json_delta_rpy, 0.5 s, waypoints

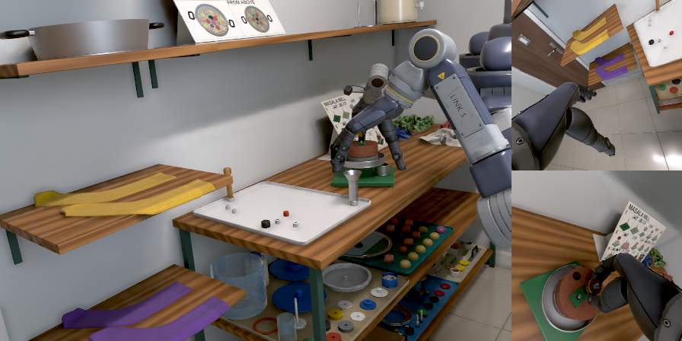R 468 -505 189, 0 1 -100, 57 -82 -1, 24, tips 15 27 124, 24 65 125, 6 66 125, -10 41 57, -22 41 52. L 322 350 308, 0 0 -100, -100 0 0, 96, tips 15 12 123, 21 -106 124, 4 -106 125, -13 -107 122, -28 -104 102. Base. Camera 198 1249 567, 36 -89 -27, -93 -35 -9

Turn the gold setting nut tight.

{"right": {"position": {"x": 0.1, "y": 0.5, "z": 0.0}, "rotation": {"roll": -0.6, "pitch": 0.1, "yaw": -6.6}, "grip": 0.30, "thumb": {"thumb_x": -0.5, "thumb_y": -3.0, "thumb_z": 0.1}, "index": {"index_x": 0.0, "index_y": 3.1, "index_z": 0.0}, "middle": {"middle_x": 0.1, "middle_y": 3.6, "middle_z": 0.3}, "ring": {"ring_x": 0.4, "ring_y": -0.6, "ring_z": 0.6}, "little": {"little_x": -0.1, "little_y": 0.2, "little_z": 0.7}}, "left": {"position": {"x": -0.1, "y": 0.3, "z": 0.0}, "rotation": {"roll": -0.1, "pitch": 0.0, "yaw": 0.0}}}
